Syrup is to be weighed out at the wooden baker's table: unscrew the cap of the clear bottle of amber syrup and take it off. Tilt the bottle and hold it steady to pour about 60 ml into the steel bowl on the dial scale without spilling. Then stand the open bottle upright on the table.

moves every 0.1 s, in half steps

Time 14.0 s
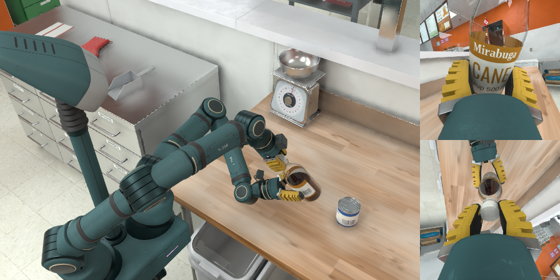C541 R532744498547587518514473595027e443702437 L550780505587457477488526404060e479767588

hold
R497494499500500500500
R490486498
R483480501501504502500
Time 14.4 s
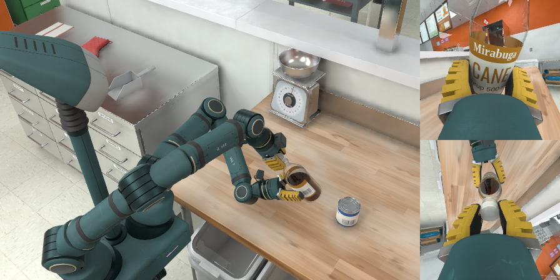C541 R531742497547587518514473595027e442702437 L550780505588457477488526404060e479767588

R475482507502508506500
R467488514504512509500 L501494508496500500500
R461498521505518511500 L502490521492500501500
R463518525506526515500 L505484542486500504500
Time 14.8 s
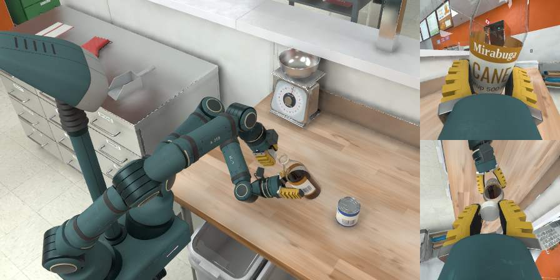C541 R524740501543589515527471592027e439699438 L551779508588457479488522403060e478766589

R470538521507530517500 L508478560480498504500
R485560515508530518500 L512472580474498505500
R498568505508530518500 L512468590470498506500
R503576501508532518500 L514466599466498508500
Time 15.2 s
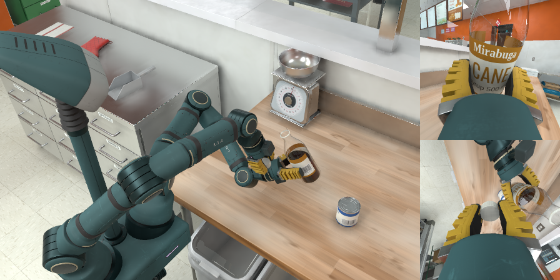C541 R522753503533594511551472582027e441700442 L553773526590459489488501401060e466762594

R504576500507532517500 L511466597466498506500
R506580498504532516500 L513464601466498506500
R506580498504532516500 L513464601466498506500
R506580498504534516500 L514464600466500506500
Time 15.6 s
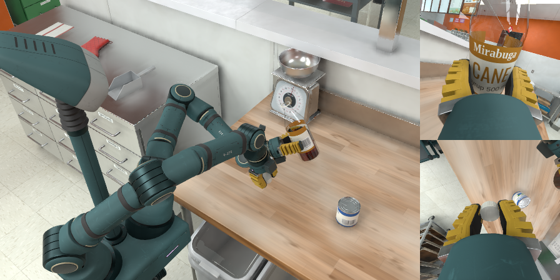C541 R523771503524597508572477566027e447707445 L555766547592462500489475404060e451756598

R507582497503534516500 L513464601465500509500
R506580498502532514500 L512466599465498509500
R506584498502534514500 L513464601465498509500
R506584498502534514500 L513464601466498506500
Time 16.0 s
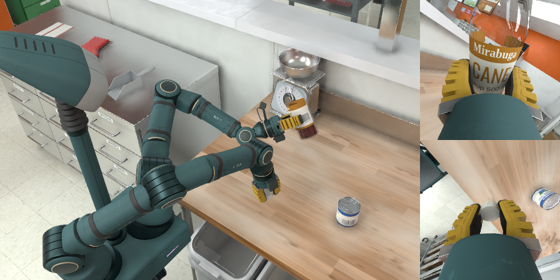C541 R524788502514599505588485545027e453716450 L558759569595469509492450414060e439751599

R507588497500534515500 L513464601466498506500e461490501
R507592497497532514500 L513466601465498509500
R507596497497532514500 L514466600465498509500e478464494
R506592498498528512500 L518472592466498508500e489464494
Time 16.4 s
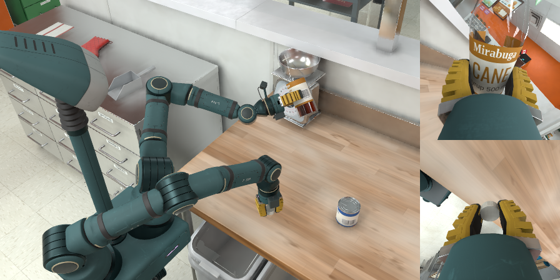C541 R526808502504600501597496523027e459729455 L560753591596478517496429429060e433747599

R504592498499524509500 L522478588466498508500e500478496
R504586498500516504500 L530486581464498507500e517478495
R502576499499508503500 L538498575464498507500e530478494
R502556499500504500500 L546506563466500508500e543480493
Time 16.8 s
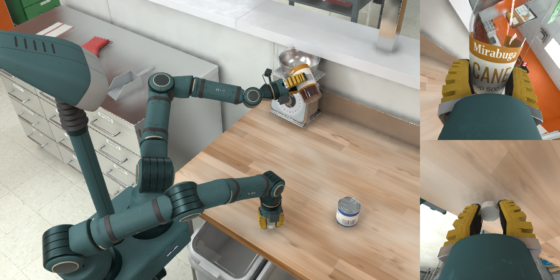C541 R527826502500600500599500512027e462741459 L567751608597488523501413451060e436742598

R499542498 L548512558466498508500e546480491
R500524500 L545514550471498508500e548482490
R500512500 L537512541476500506500e542488491
R498506501 L528508529482500503500
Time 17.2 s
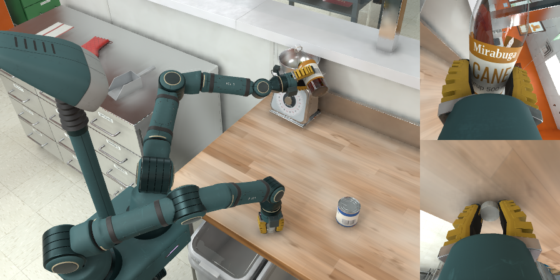C541 R527830502500600500599500512027e463746459 L576754619597498524505405470060e445739596

L518504516488498503500
L509500507
L503498501
hold
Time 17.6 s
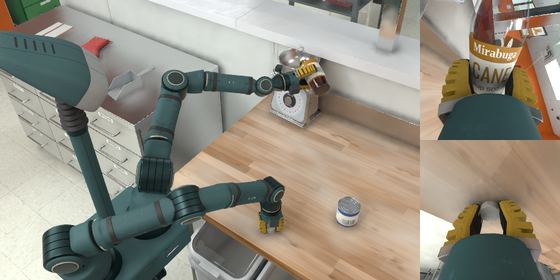C541 R527830502500600500599500512027e463746459 L578754620597500525507404473060e448739595

hold
R497502499500500500516
hold
hold
hold
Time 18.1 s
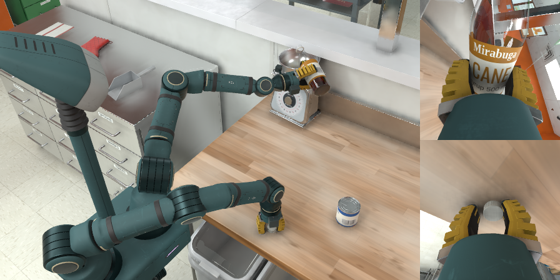C541 R527831502500600500599500512040e463746459 L578755620597500525507404473060e448739596

hold
hold
R500502500500500500511
hold
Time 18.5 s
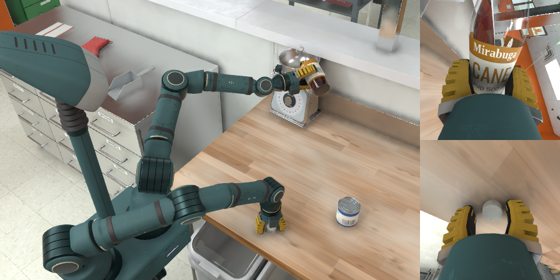C541 R527831502500600500599500512053e463746459 L578755620597500525507404473060e448739596

R500502500500500500514
hold
R500504500500500500520
R500504500
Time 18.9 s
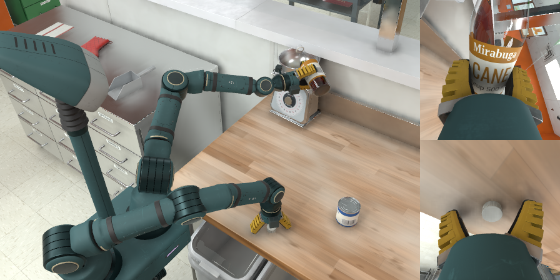C541 R527832502500600500599500512087e463746460 L578755620597500525507404473060e448739596

R497504499
R499498498
R500492500
R500476500
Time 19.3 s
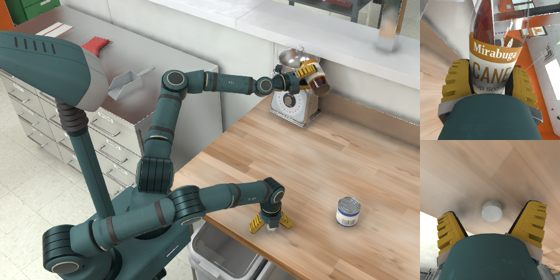C541 R527831502500600500599500512087e463746459 L578755620597500525507404473060e448739596

R498462501502500499500
R499452498508502499500
R500448496514506498500
R499454494523510499500
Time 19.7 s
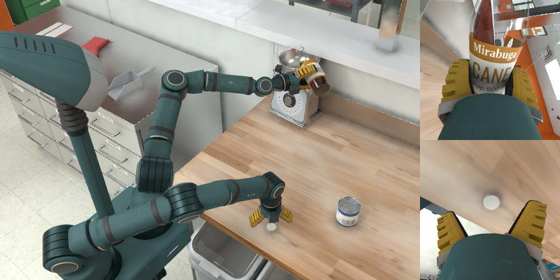C541 R527821501501600507600498509087e462739455 L578755620597500525507404473060e448739596

R498464496528512499500
R498468494532512499500
R497470497534512499500
R498470494533514497500
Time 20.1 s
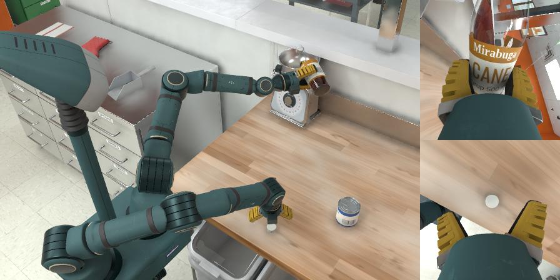C541 R526814501504595530600497499087e462734443 L578755620597500525507404473060e448739596

R499470494532514497500
R498470494532512497500
R498470494534512499500
R498470494534512499500
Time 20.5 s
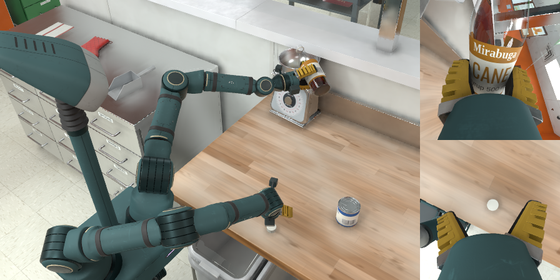C541 R526808500509585551599497488087e460732429 L578755620597500525507404473060e448739596

R500470496532514497500
R500470496530514498500
R498474496527510497500
R498482496521508498500
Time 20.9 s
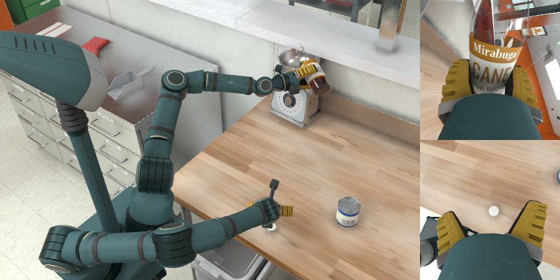C541 R526802499515573567598499479087e459734417 L578755620597500525507404473060e448739596

R498488496514506498500
hold
R500498500503500501500
hold
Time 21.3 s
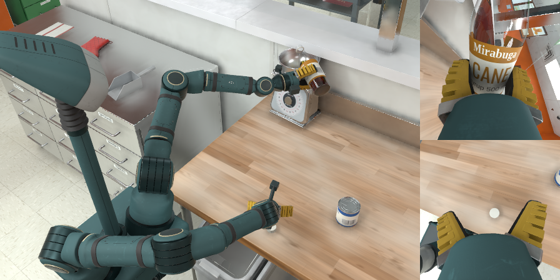C541 R526801499516570570597500477087e458735414 L578755620597500525507404473060e448739595

R499500498
L499496498498500501500
L499492498495500498500
L499490498490500496500e501490497
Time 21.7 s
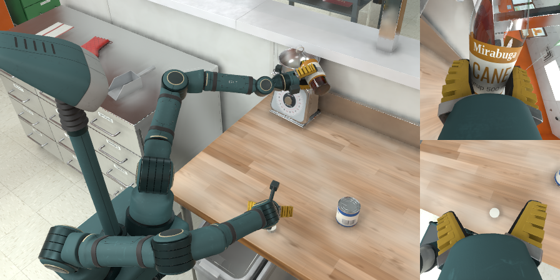C541 R526801498516570570597500477087e458735414 L578754620597500525506403476060e448738595

L499486498481500495500e502482495
L500480496476500495500e502482495
L500480496476500495500e502484495
L499484498481500495500e502484495
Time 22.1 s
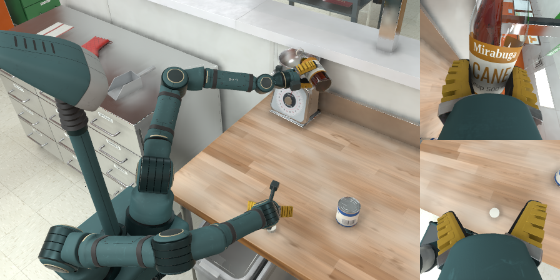C541 R526801498516570570597500477087e458735414 L578751620597501525503400492060e449735594

L500488500487500495500e502486495
L500492500492500497500e503492497
L499494498e501496497
Le499498498
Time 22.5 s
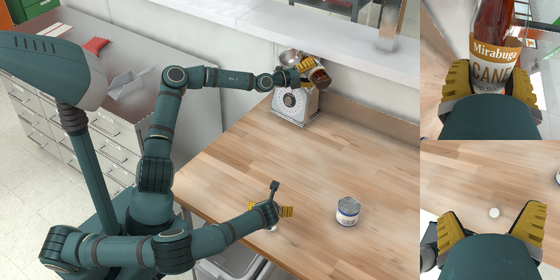C541 R526801498516570570597500477087e458735414 L578750620597500525501400498060e449733593

hold
hold
hold
hold
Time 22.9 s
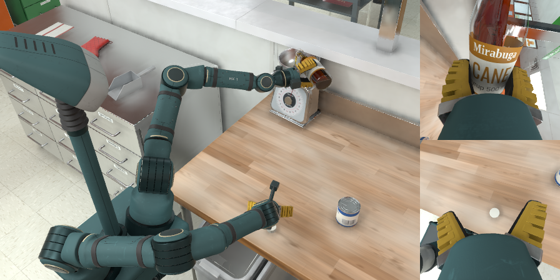C541 R526801499516570570597500477087e458735414 L578750620597500525501400497060e449733593

hold
hold
hold
hold
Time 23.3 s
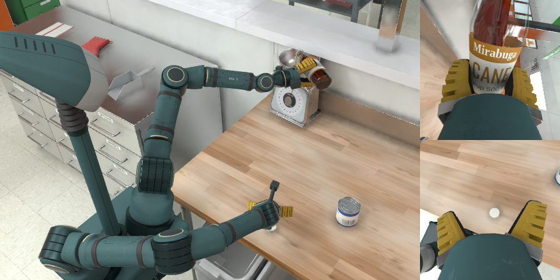C541 R526801499516570570597500477087e458735414 L578750620597500525501400497060e449733593

hold
hold
hold
hold
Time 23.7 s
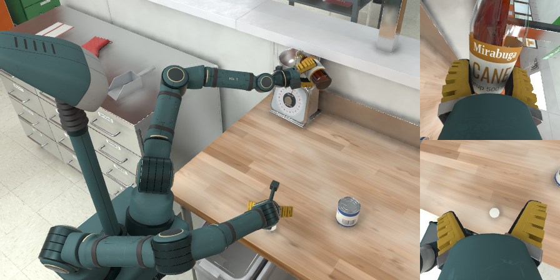C541 R526801499516570570597500477087e458735414 L578750620597500525501400497060e449733593

hold
L497496499
hold
hold
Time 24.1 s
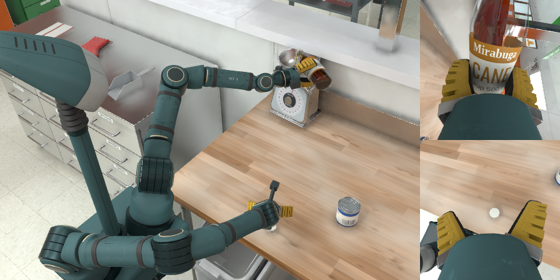C541 R526801499516570570597500477087e458735414 L578750620597500525501400497060e449733593

hold
hold
hold
hold
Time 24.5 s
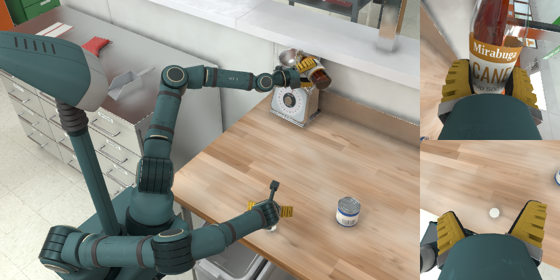C541 R526801499516570570597500477087e458735414 L578750619597500525501400497060e449733593

hold
hold
hold
hold
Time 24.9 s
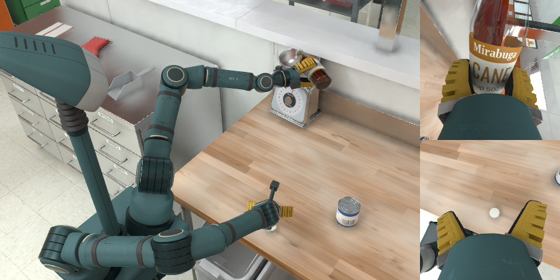C541 R526801499516570570597500477087e458735414 L578750620597500525501400497060e449733593

hold
hold
hold
hold
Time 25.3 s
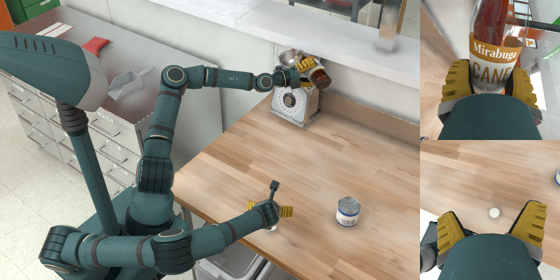C541 R526801499516570570597500477087e458735414 L578750620597500525501400497060e449733593

hold
hold
hold
hold
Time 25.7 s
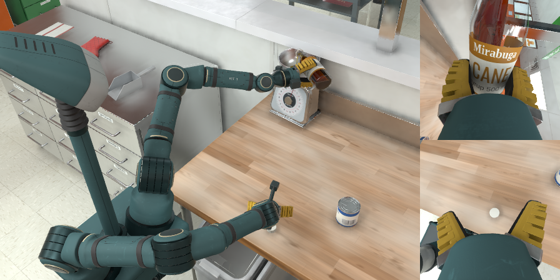C541 R526801499516570570597500477087e458735414 L578750620597500525501400497060e449733593

hold
hold
hold
hold
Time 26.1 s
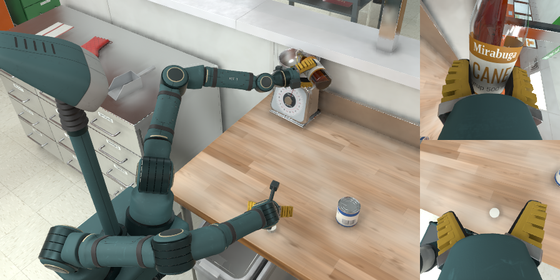C541 R526801499516570570597500477087e458735414 L578750620597500525501400497060e449733593

hold
hold
hold
hold
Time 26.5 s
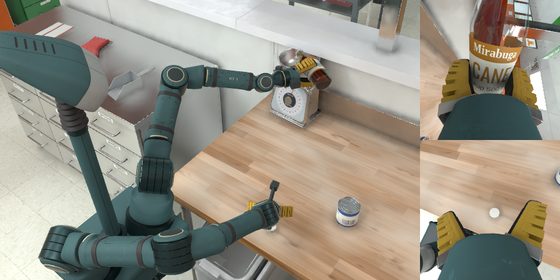C541 R526801499516570570597500477087e458735414 L578750620597500525501400497060e449733593

hold
hold
L500494500497500499500
L500490500495500498500e501492497
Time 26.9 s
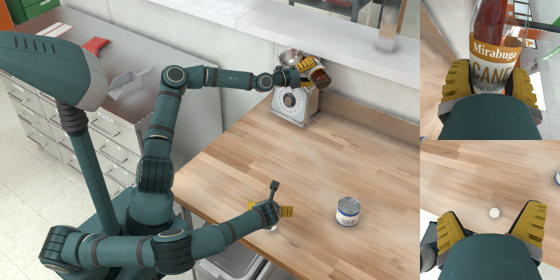C541 R526801499516570570597500477087e458735414 L578749620597500525501400499060e449733593

L500490500e501492497
Le501494497
hold
hold
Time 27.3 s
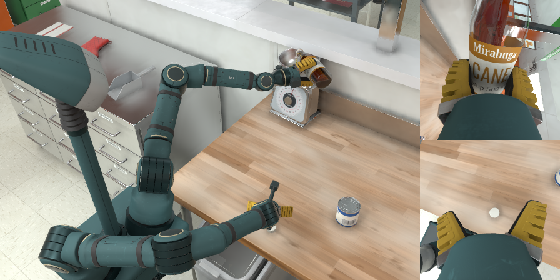C541 R526801499516570570597500477087e458735414 L578749620597500525500400500060e449731593

hold
hold
hold
hold
